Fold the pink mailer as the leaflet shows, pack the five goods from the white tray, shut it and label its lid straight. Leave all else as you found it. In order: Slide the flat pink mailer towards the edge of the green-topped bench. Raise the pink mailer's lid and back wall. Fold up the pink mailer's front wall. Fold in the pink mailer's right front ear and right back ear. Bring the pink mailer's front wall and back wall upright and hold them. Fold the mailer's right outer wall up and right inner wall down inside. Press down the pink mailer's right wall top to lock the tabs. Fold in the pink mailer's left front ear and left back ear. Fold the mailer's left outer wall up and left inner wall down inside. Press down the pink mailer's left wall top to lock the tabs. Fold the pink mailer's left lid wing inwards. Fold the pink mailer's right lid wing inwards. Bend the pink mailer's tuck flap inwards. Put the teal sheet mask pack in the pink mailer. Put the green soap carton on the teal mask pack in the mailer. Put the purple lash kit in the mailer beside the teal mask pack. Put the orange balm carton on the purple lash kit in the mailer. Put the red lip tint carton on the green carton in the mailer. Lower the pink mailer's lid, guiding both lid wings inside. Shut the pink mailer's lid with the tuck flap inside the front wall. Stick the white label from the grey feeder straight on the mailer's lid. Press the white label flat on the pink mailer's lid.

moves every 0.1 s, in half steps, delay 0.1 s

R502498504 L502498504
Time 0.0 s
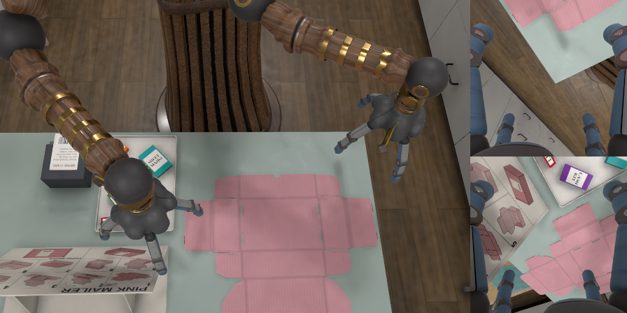C566 R462745314500600500596500526195t500390679i609500679m500609679r391500679e397680396 L604749372500600500403500474195t500610679i610500679m500390679r390500679e518686430

Le512512507
Le527532523
Le536542534
Le542542535
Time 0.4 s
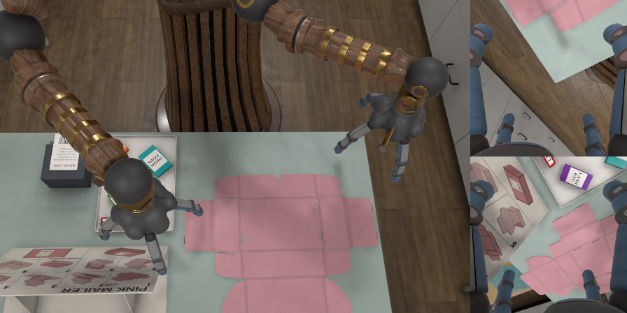C566 R462745314500600500597500526195t500390679i609500679m500609679r391500679e397680396 L604749372501600501404501474195t500610679i610500679m500390679r390500679e521689433

Le543538535
Le544536532
R501498502 Le545532529
L501500502e545530529
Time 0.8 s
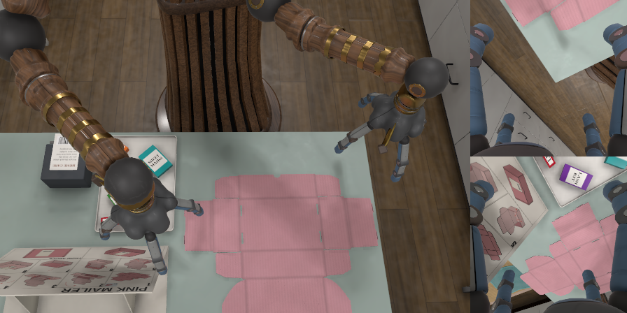C566 R462745314500600500597500526195t500390679i609500679m500609679r391500679e397680396 L604749372501600501404501474195t500610679i610500679m500390679r390500679e529698442

Le546526527
Le545524525
Le543520524
Le541518520
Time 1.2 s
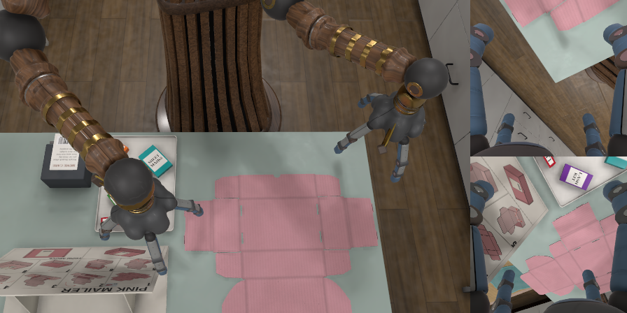C566 R462745314500600500597500526195t500390679i609500679m500609679r391500679e397680395 L604749372501600501403501474195t500610679i610500679m500390679r390500679e539705449

Le540514518
Le539512517
Le536510514
Le533510513
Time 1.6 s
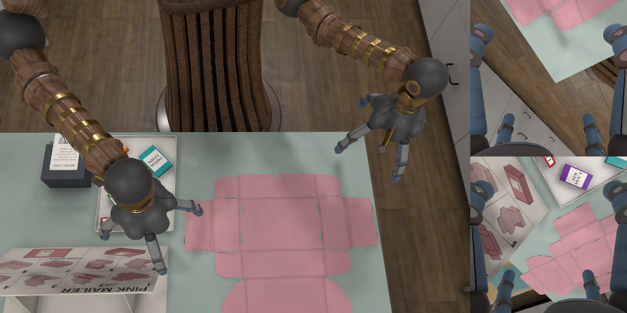C566 R462745314500600500597500526195t500390679i609500679m500609679r391500679e397680396 L604749372501600501404501474195t500610679i610500679m500390679r390500679e548709454

Le530508512
Le529506508
Le526504507
Le525502506
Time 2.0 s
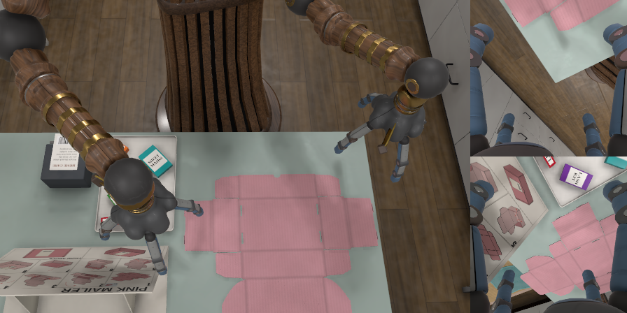C566 R462745314500600500597500526195t500390679i609500679m500609679r391500679e397680395 L604749372501600501404501474195t500610679i610500679m500390679r390500679e555711458

Le523502507
Le522502505
Le521502503
Le521502503
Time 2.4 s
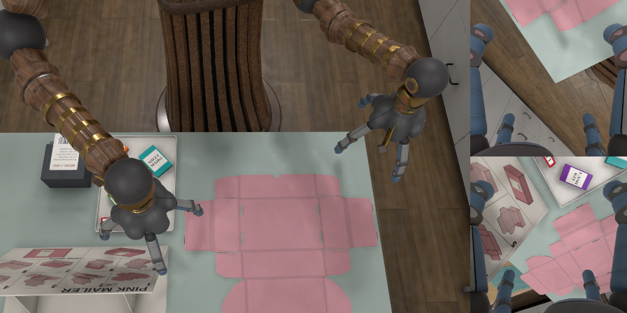C566 R462745314500600500597500526195t500390679i609500679m500609679r391500679e397680396 L604749372500600501404501474195t500610679i610500679m500390679r390500679e560712461

hold
hold
hold
Re512508501
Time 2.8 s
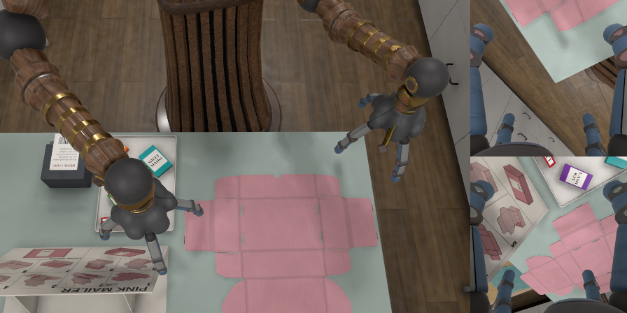C566 R462745314500600500597500526195t500390679i609500679m500609679r391500679e397680395 L604749372500600500403500474195t500610679i610500679m500390679r390500679e563712462

Re528526511
Re540538518
Re544540518
Re546538518
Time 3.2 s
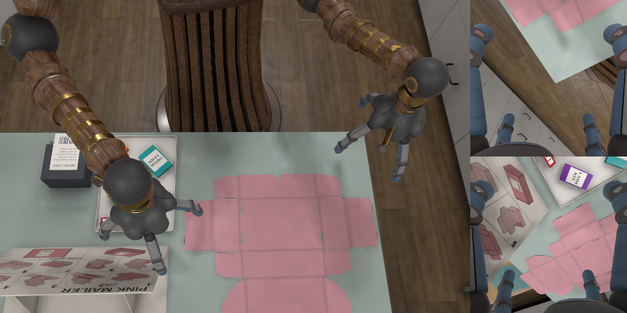C566 R462745314501600501597499526195t500390679i609500679m500609679r391500679e401685399 L604749372500600500403500474195t500610679i610500679m500390679r390500679e563712462

Re548534517
Re547530515
Re547528515
Re548524512
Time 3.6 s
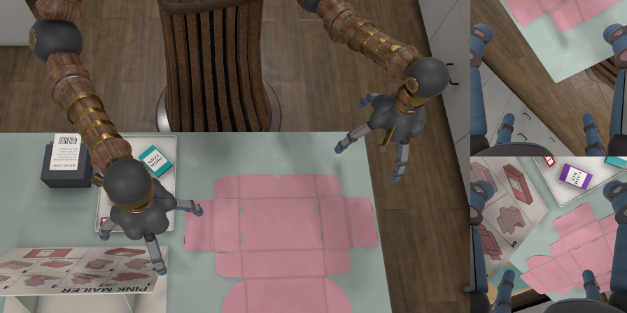C566 R462745314501600501596499526195t500390679i609500679m500609679r391500679e411693403 L604749372500600500403500474195t500610679i610500679m500390679r390500679e563712462

Re545520511
Re545518509
Re544518508
Re541514507
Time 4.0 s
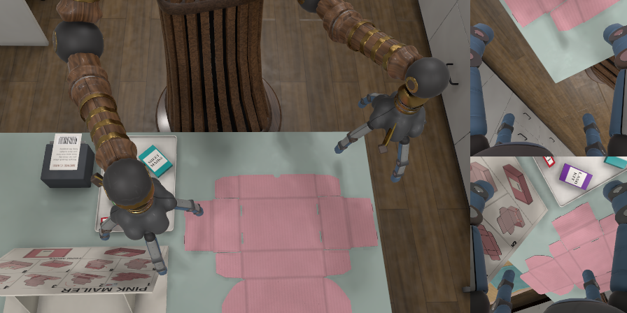C566 R462745314501600501597499526195t500390679i609500679m500609679r391500679e421699407 L604749372500600500403500474195t500610679i610500679m500390679r390500679e563712462

Re540512505
Re538510506
Re538510504
Re538508504
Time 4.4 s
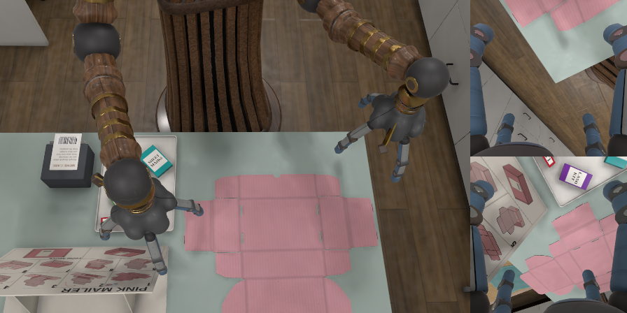C566 R462745314501600500596499526195t500390679i609500679m500609679r391500679e430702409 L604749372500600500403500474195t500610679i610500679m500390679r390500679e563712462

Re537506502
Re530502501
hold
hold
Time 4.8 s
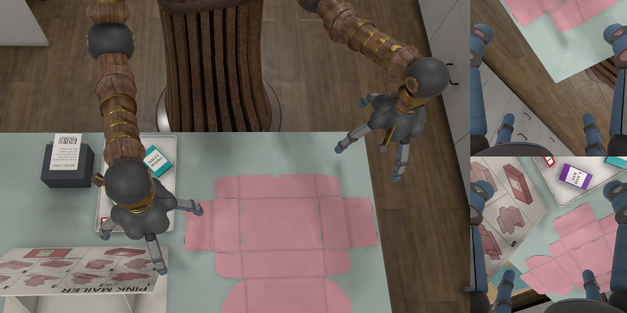C566 R462745314501600500597499526195t500390679i609500679m500609679r391500679e437704411 L605749372500600500403500474195t500610679i610500679m500390679r390500679e563712462

hold
R506500513498522496500t500504500i496500500m500496500r504500500 L495500504496508497500t500496500i496500500m500504500r504500500
R513502523498542492500t500509500i491500500m500491500r509500500 L489500505494514496500t500490500i490500500m500510500r510500500
R516502528499550489500t500512500i488500500m500488500r512500500 L488500508493516495500t500488500i488500500m500512500r512500500
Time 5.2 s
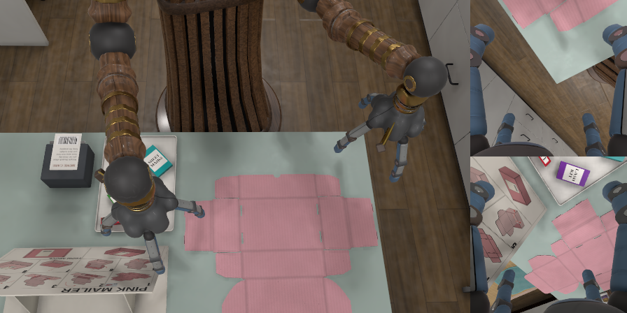C566 R464746316503600499599497511191t500395679i605500679m500605679r395500679e439706414 L603749372502600498402501479191t500605679i605500679m500395679r395500679e563713464

R516500528499550489500t500510500i489500500m500489500r511500500 L490500507493516495500t500490500i489500500m500511500r511500500
R516502528497550490500t500507500i489500500m500489500r511500500 L489500505493516495500t500493500i489500500m500511500r511500500
R515504526497550490500t500505500i489500500m500489500r511500500 L488500503493518495500t500495500i489500500m500511500r511500500
R515504526499550489500t500505500i489500500m500489500r511500500 L488500503493518495500t500495500i489500500m500511500r511500500
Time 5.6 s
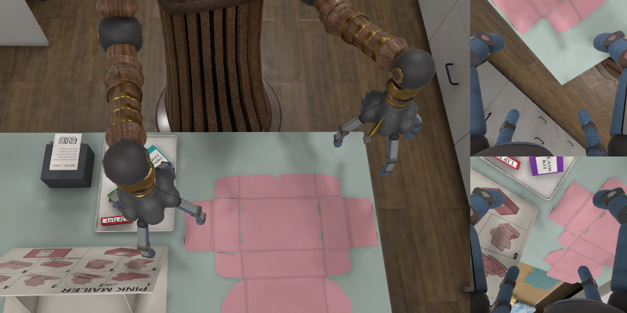C566 R467746321509599496597490476168t500405679i593500679m500593679r407500679e441708420 L601749373505600493401504490167t500594679i593500679m500407679r407500679e563714469

R517504525499548489500t500506500i489500500m500489500r511500500 L489502505494516496500t500494500i489500500m500511500r511500500
R517502525499548489500t500508500i489500500m500489500r511500500 L489500505492516497500t500493500i489500500m500511500r511500500
R516502528499548489500t500508500i489500500m500489500r511500500 L487500506493516495500t500492500i489500500m500511500r511500500
R516504528497550490500t500509500i489500500m500489500r511500500 L489500505493516495500t500491500i488500500m500512500r512500500
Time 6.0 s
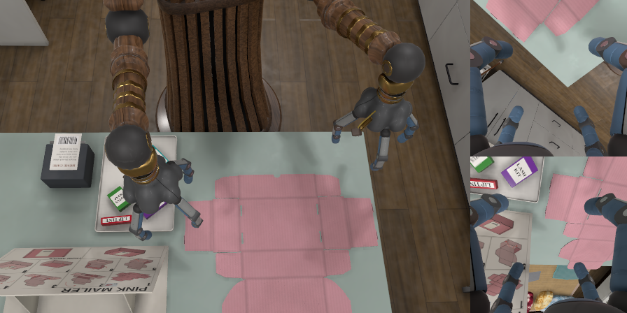C566 R471747327516598490577482439143t500415679i578500679m500578679r422500679e444712431 L599750373508599487400509504144t500586679i578500679m500422679r422500679e564715476

R516504528497550490500t500509500i489500500m500489500r511500500 L489500505493516495500t500491500i488500500m500512500r512500500
R516502528499548489500t500509500i488500500m500488500r512500500 L489500505493516495500t500491500i488500500m500512500r512500500
R518502527499548489500t500509500i488500500m500488500r512500500 L487500506491518495500t500491500i488500500m500512500r512500500
R517504525497550488500t500509500i488500500m500488500r512500500 L489500505492518497500t500491500i488500500m500512500r512500500
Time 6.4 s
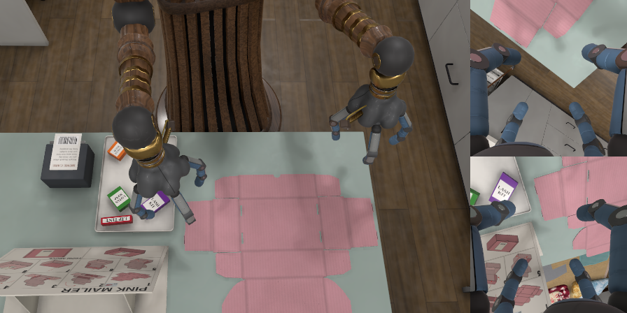C566 R474748331518597483551476417122t500424679i566500679m500566679r434500679e446714439 L597750373510598481402513515122t500576679i566500679m500434679r434500679e564716481

R515504526497550488500t500511500i488500500m500488500r512500500 L489500505494516496500t500489500i488500500m500512500r512500500
R516504528499548489500t500512500i487500500m500487500r513500500 L489500505493516495500t500488500i488500500m500512500r512500500
R518504527499548489500t500512500i487500500m500487500r513500500 L489500505493516495500t500488500i487500500m500513500r513500500
R516504528497550490500t500513500i487500500m500487500r513500500 L489502505493516495500t500487500i487500500m500513500r513500500
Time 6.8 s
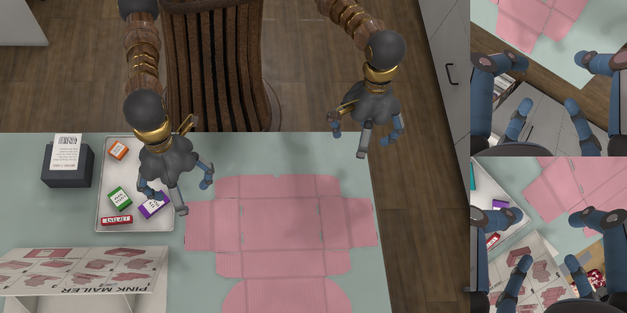C566 R478749337518595475514473405094t500438679i552500679m500552679r448500679e448716450 L594750374510596475405517527094t500562679i551500679m500449679r449500679e566716487

R516502528497550490500t500513500i487500500m500487500r513500500 L488500503493516495500t500487500i487500500m500513500r513500500
R517502525497550490500t500513499i487500499m500487499r513500499 L487500506493518495500t500487500i487500500m500513500r513500500
R517504525497550490500t500513499i487500499m500487499r513500499 L487500506491518495500t500487500i487500500m500513500r513500500
R516504528499548489500t500513500i487500500m500487500r513500500 L489500505491516495500t500487500i487500500m500513500r513500500
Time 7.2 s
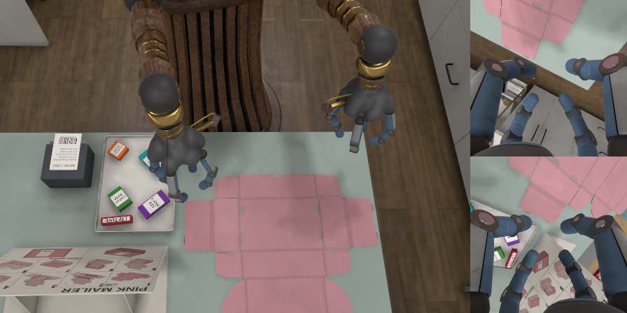C566 R481750342514594468474472408063t500454679i536500679m500536679r464500679e449717460 L592750374511594468410523538063t500546679i536500679m500464679r464500679e567717493

R517502525499546489500t500511500i488500500m500488500r512500500 L489500505494514496500t500487499i486500499m500514499r513500499
R511502517499528494500t500511500i489500500m500489500r511500500 L493500503496510497500t500487499i493500499m500507499r507500499
Rt500512500i494500500m500494500r506500500 Lt500487499i493500499m500507499r507500499
Rt500512500i495500500m500495500r505500500 Lt500489500
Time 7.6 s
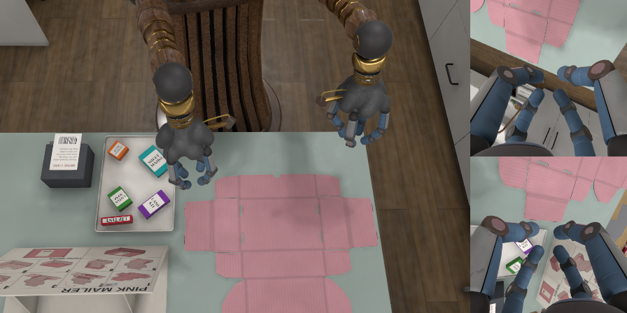C566 R484750346510593464449473418035t500468679i523500679m500523679r477500679e450717466 L590750375510593464415527545034t500530679i523500679m500477679r476500679e568716498

R498500501500500500500t500502499i495500498m500495498r505500498 Lt500499499i494500498m500506498r506500498
Rt500509495i482500491m500482491r518500491 Lt500491494i481500490m500519490r519500490
R499498503t500504500i500500499m500499500r501500500 Lt500497500i499500500m500501500r501500500
Rt500507498i493500496m500493496r507500496 Lt500493498i493500496m500507496r507500496
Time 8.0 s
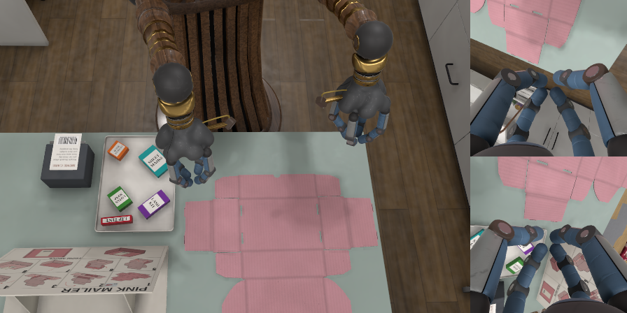C566 R484750345510593464449474418012t500480676i512500675m500512675r488500675e450717467 L590750374510593464415527545011t500519675i511501674m500488674r488501674e568716498

Rt500510495i487500492m500486492r513500492 Lt500488494i485499490m500515490r515499490
R499498503t500499501i505500503m500506502r494500502 L499498503t500502502i506500503m500494503r494500503
Lt500503502i502499502m500498502r497499502
R499498503t500496504 L499498503t500505503i506499503m500495503r494499503
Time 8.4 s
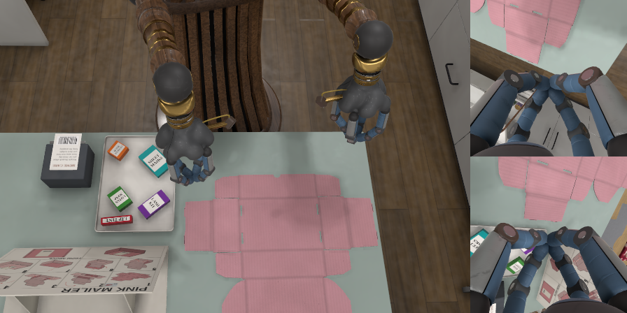C566 R484750345510593464449473418010t500483676i512499675m500513676r487499675e450717467 L590750375510593464415527545010t500516676i512501675m500487675r488501675e568716498

Lt500502502i506500503m500495503r494500503
Lt500498499i498500499m500502499r502500499
R499498503 L499498503t500492496i490500495m500510494r510500495
Lt500501501i503500502m500497502r498500502 B499503497
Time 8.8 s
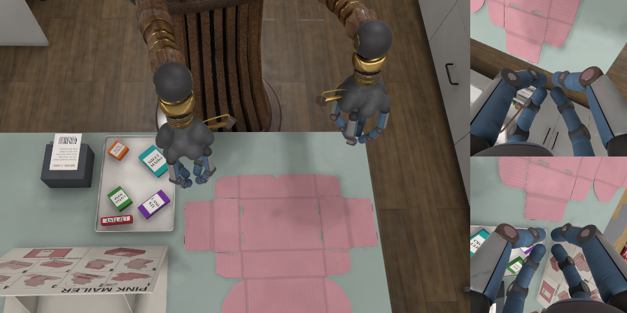C566 R484750346510593464449473418019t500480679i519500679m500520678r481500678e450717467 L590750375510593464415527545014t500518677i516500677m500484677r484500677e568716498

Lm500494503 B498513489
Lt500505503 B497526478
B495538468
Li501500500 B494547461
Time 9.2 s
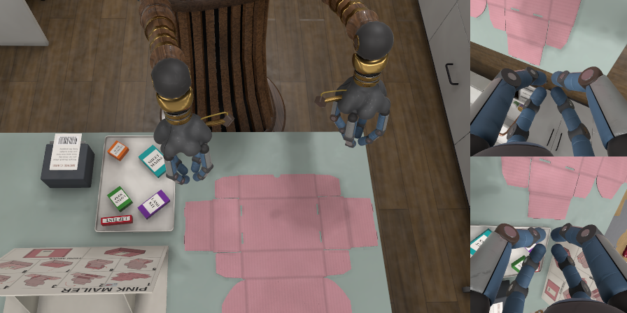C566 R483750349509593464445474421020t500480679i519500679m500520678r480500678e454717471 L590750373509593463417527549019t500520679i519500679m500481678r482500679e573716498

Lr499500500 B493553457
B494554455
B494551457
B495544463
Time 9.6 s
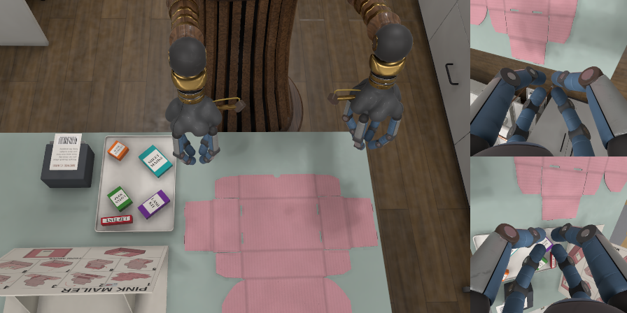C566 R487750361503593463436473428020t500480679i519500679m500520678r480500678e472717484 L596750371503593462424527559020t500520679i519500679m500481679r481500679e594716497

B496533472
B497521482
hold
hold
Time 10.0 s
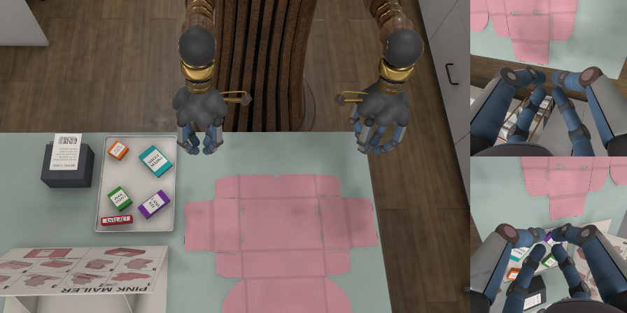C566 R489750367500593463430473433020t500480679i519500679m500520678r480500678e485717492 L599751368500593463428526565020t500520679i520500679m500481679r480500679e607716494

hold
hold
hold
hold
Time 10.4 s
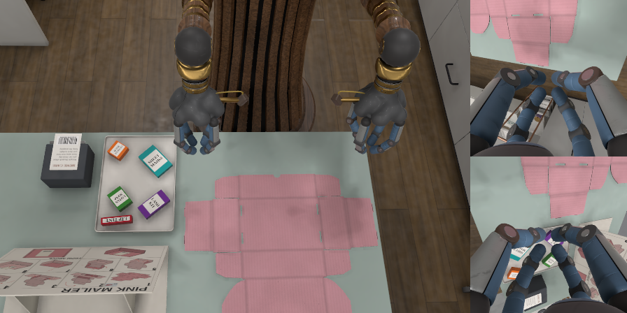C566 R487750367501593463430474433020t500480679i519500679m500520678r480500678e485717493 L597750369501593462428527565020t500520679i520500679m500481679r480500679e607716494

hold
hold
hold
hold
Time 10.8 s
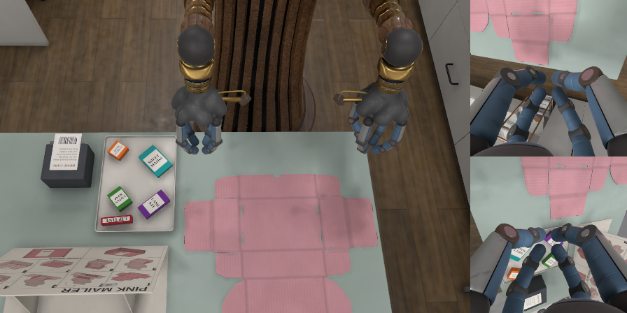C566 R488750367500593463430473433020t500480679i519500679m500520678r480500678e485717493 L598750369501593462428527564020t500520679i520500679m500481679r480500679e608716494

R499504503 L499504503
R501518502e499518498 L499518503e499518498
R501534502e498536496 L501534502e498536496
R499544503e499544498 L501544502e499544498
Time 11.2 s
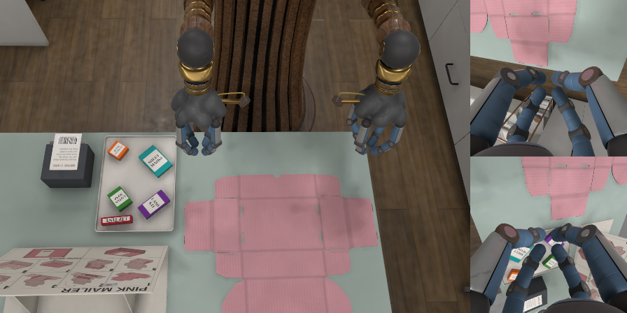C566 R488753367501593463430474433020t500480679i519500679m500520678r480500678e485718493 L598753369501593462428527564020t500520679i520500679m500481679r480500679e608718494

R498544501e500542500 L501544502e499542498
R499538503e499542498 L499538503e499542498
R499524503e499536494 L499524503e497536495
hold
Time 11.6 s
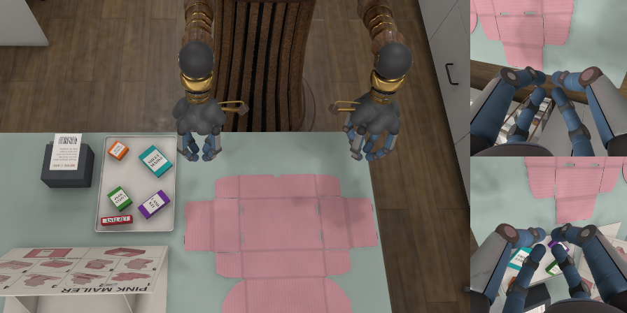C566 R488763367501593463430474433020t500480679i519500679m500520678r480500678e485727493 L598763369501593462428527564020t500520679i520500679m500481679r480500679e608727494

hold
R501498502
hold
hold
R501512462 L501512462
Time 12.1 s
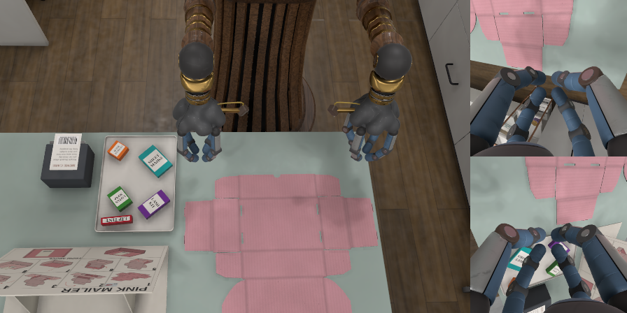C566 R488763367501593463430473433020t500480679i519500679m500520678r480500678e485729493 L598763369501593462428527564020t500520679i520500679m500481679r480500679e608729494

R502526421 L503524423
R502532403 L503532405
R502530403 L503530405
R502526408 L503528410
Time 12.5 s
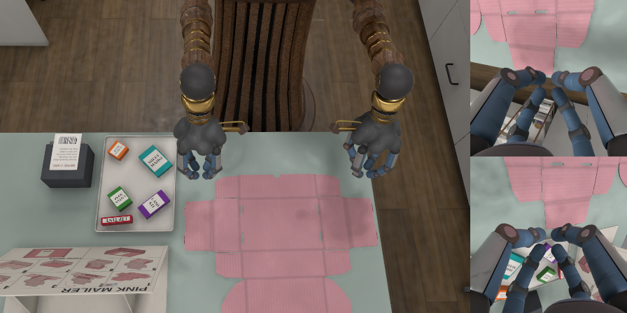C566 R489768353500593463430474433020t500480679i519500679m500520678r480500678e482729480 L599768355500593463428526565020t500520679i520500679m500481679r480500679e601729482

R501524411497498499500 L505526413
R503526410 L505526413497498499500
R503526410 L504526411
R502528408 L503528410
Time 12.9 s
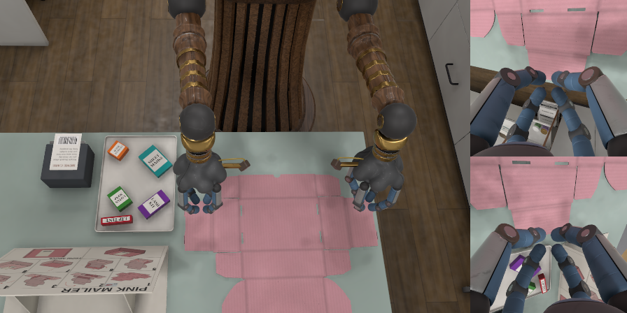C566 R489774332501593463431474433020t500480679i519500679m500520678r480500678e477726461 L600774335501593463428526564020t500520679i520500679m500481679r480500679e594726464

R503528405 L503528410
R504528407 L503528410
R503530414 L504532416
R503548441 L501548442
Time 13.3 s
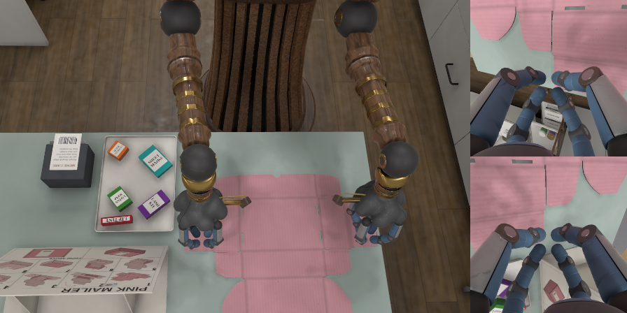C566 R490782311500593463431474433020t500480679i519500679m500520678r480500678e474718441 L600781314501593463428526564020t500520679i520500679m500481679r480500679e589719444

R503564470 L499564470
R505560491 L497560490
R504542500 L496544502
R502522504 L498522505
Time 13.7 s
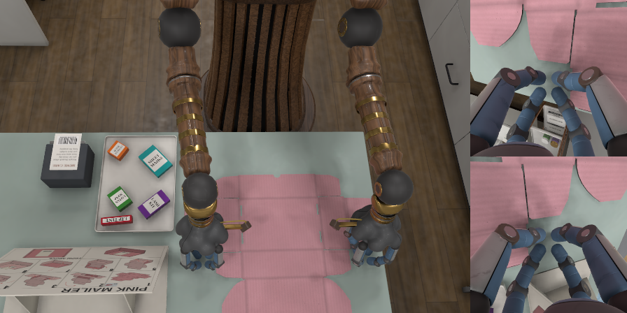C566 R490794302501593463431474433020t500480679i519500679m500520678r480500678e475713431 L600794304501593463428526564020t500520679i520500679m500481679r480500679e589714434

Rt500498501 L500508504
Rt500497502r499500501
Rt500496502 Lt500503502r498501501
R500508504t500495502 L498506505
R508506516r498499502 L492506515
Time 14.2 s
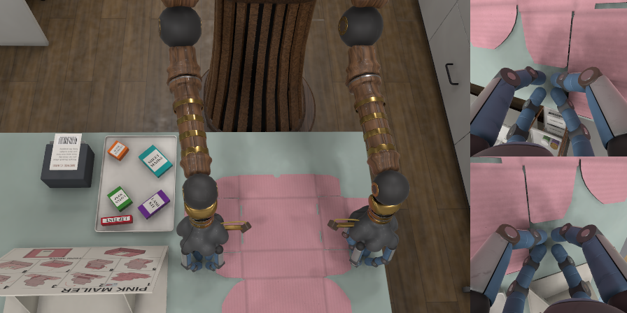C566 R491796302501593462431473433017t500483677i519500679m500520678r481500678e475713430 L600796305501593462428527564017t500518677i520500679m500481679r482499678e589713434

R516504532t500494503 L484504530t500504503
R515502555 L486502553t500506503r497502501
R509504573t500493504r496498502 L496502571
R503504581t500493504 L500504578t500507503r497502501
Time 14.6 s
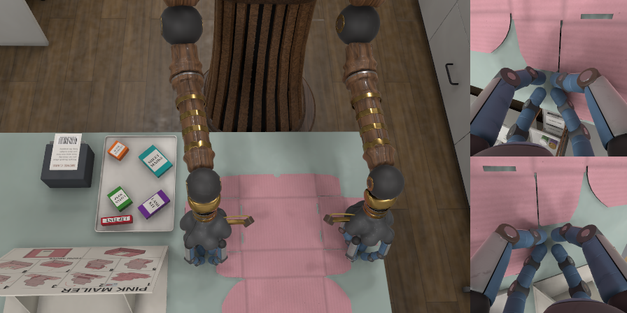C566 R493796307501593462431473433017t500483678i519500679m500520678r482501679e476717437 L598796310501592462428527564017t500517678i520500679m500481679r481499678e589717441

R503506579 L501504575
R504506576t500493503r497498501 L500506573503502501500t500507503
R502508577503502501500 L502506572r499500501
R502508577 L500506573
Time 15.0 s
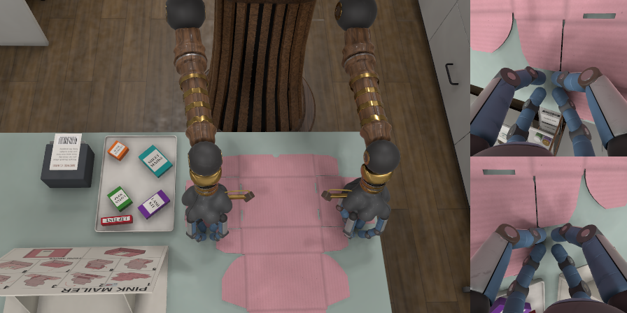C566 R493795323501592462431473433019t500481679i519500679m500520678r480500679e477724454 L598796326501592462428527564019t500519679i520500679m500481679r479501679e592724457

R502508577t500493503 L503506574
R503508579 L502506577r500500501
R503506579 L502506577r500501500
R501508580 L502506577r500501500
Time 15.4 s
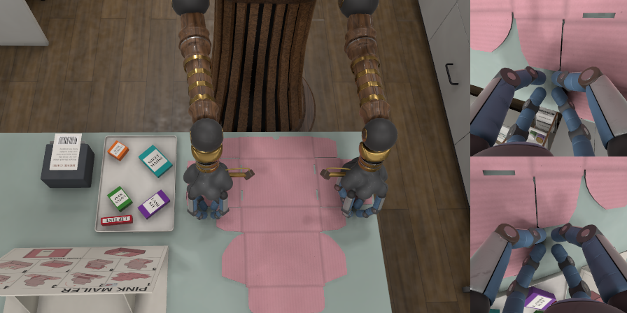C566 R494796339501592462430473433019t500481679i519500679m500520678r480500679e480728470 L598796341501593462428527564020t500520679i520500679m500481679r480500679e597728472

R502508577t500493503 L502506577
R503508579 L502506577r499500500
R503508579t500492503 L502506577
R501508580 L500506578
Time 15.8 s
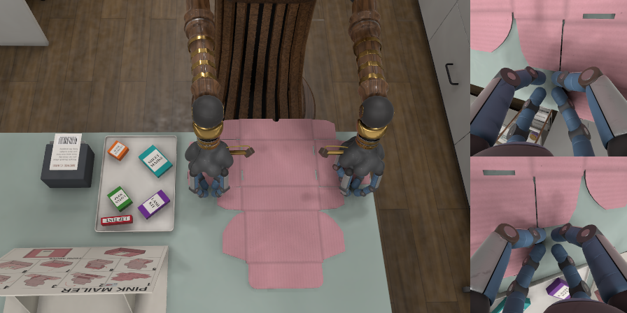C566 R494796355501592462430473433019t500481679i519500679m500520678r480500679e483729486 L598796356501593462428527564019t500520679i520500679m500481679r480500679e604729487

R500508573e522496567 L500506573t500506503r500500499e539494563
R500508547 L501506548r500501500
R502508519
Rr498500501
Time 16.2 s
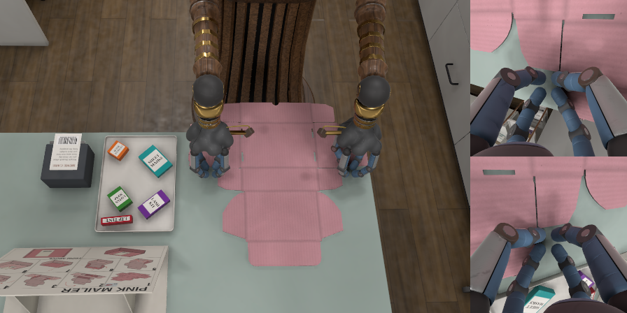C566 R494795368501592462430473433020t500480678i519500679m500520678r480499679e487729499 L598796370501592462428527564019t500520679i520500679m500481679r480500678e611729500

Rt500493504
R499502503t500489504i504500500m500504501r495500501 L502502499500502500500t500509503i503500500m500497500r497500500
R503480501498500501500t500482503i510500500m500509500r488500500 L513484485500504504500t500516503i509500500m500491500r490500500
R508458503t500480502i510500500m500510500r486500499 L521464470500506509500t500518502i510500500m500490500r490500500
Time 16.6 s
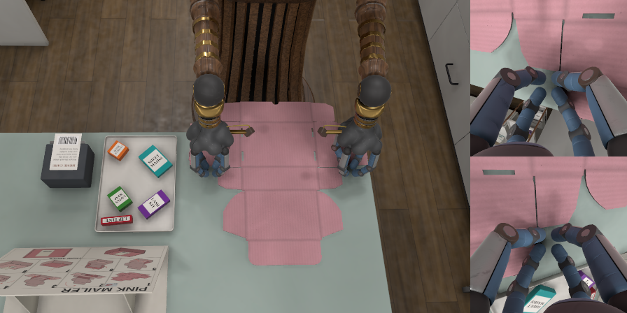C566 R494795369501593463430474433021t500479679i520500679m500520678r479500679e487729499 L599795370500593463429526565021t500521679i520500679m500480679r480500679e611729499

R527460520496500500500t500485500m500507500r493500499 L518464469502512517500t500510499
R546478540491502500500t500502498r498500500 L513474476505518524500t500498498
R557488553489502501500t500509498r502500500 L509482482505520529500t500494498
R557488554489500501500 L508482480504520531500t500494499
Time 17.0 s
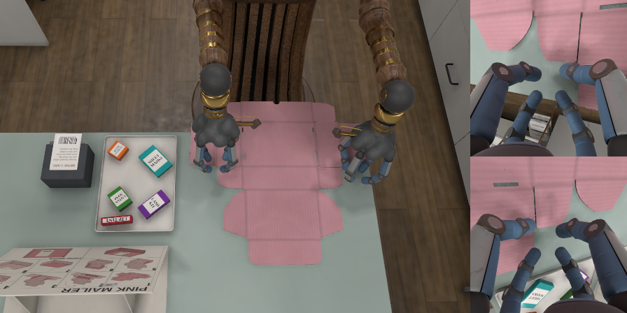C566 R500789372501591459430471435049t500460680i529500679m500529679r468500679e488728505 L602789363485593465432516572045t500536680i529500679m500471679r471500679e607729492

R558488552490498498500t500505499 L507484479504520531500
R555490549491500500500e492488553 L507484477503520530500
R555492549491500500500e486488549 L505486478505520529500
R556492551491500500500e483488548 L505484478505520529500
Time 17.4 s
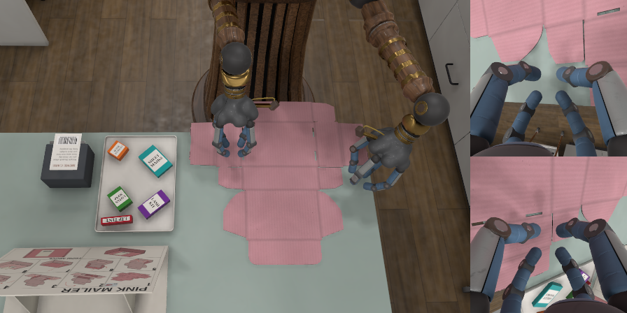C566 R514786384500588452430466437040t500470679i529500679m500529679r470500678e489725521 L603785358456586473444497583040t500530679i530500679m500470679r470500679e602728474

R554490552491500500500e478488542 L505484478503520530500
R556490551491500500500e484486541 L506484479505520529500
R556492551490500498500e495484540 L504486480505518529500
R552498548488500499500e496486538 L502488481505518529500
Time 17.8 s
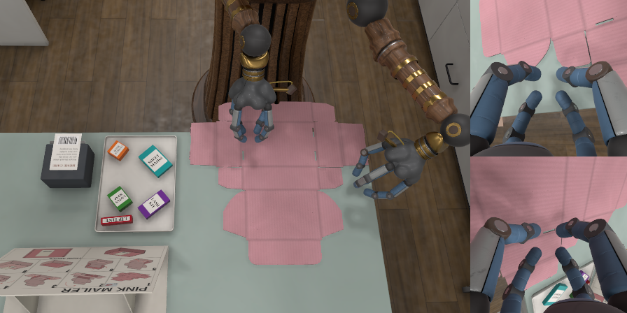C566 R525784394500585447430462439040t500470679i529500679m500529679r470500678e486722528 L603782354437576482457485589040t500530679i530500679m500470679r470500679e601725459

R549506545489500501500e487490528 L499492485505518529500
R547514542489500501500e475494517 L495494489506516530500
R542522537488500499500e470498508 L490500494508514530500
R540530536488498499500e472500502 L486502498508512530500
